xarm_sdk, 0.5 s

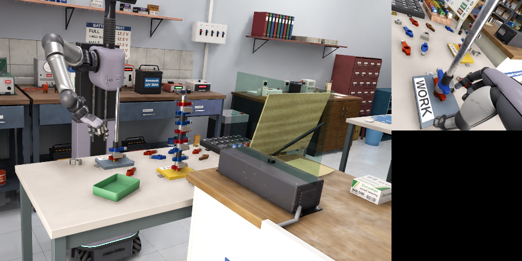R 500 -224 129, -23 29 -93, 77 63 0, 38, tips 13 5 105, 13 73 105, 5 36 62, -8 34 55. Base. Camera 1908 -793 586, -76 59 -26, 59 80 10
arm.set_servo_cartesian([500.1, -224.1, 129.3, 179.9, -21.8, 129.3])
arm.set_gripper_position(396)
arm.move_thumb(12.8, 4.6, 104.7)
arm.move_index(12.9, 73.1, 104.9)
arm.move_middle(5.3, 36.3, 61.6)
arm.move_ring(-8.1, 33.9, 54.9)
base.move(0.0, 0.0, 0.0)

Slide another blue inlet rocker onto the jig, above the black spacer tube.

arm.set_servo_cartesian([385.3, -193.0, 98.1, 180.0, -22.2, 129.2])
arm.set_gripper_position(391)
arm.move_thumb(12.7, 4.3, 104.6)
arm.move_index(13.0, 73.3, 104.9)
arm.move_middle(5.3, 36.4, 61.7)
base.move(0.1, 0.0, 0.0)
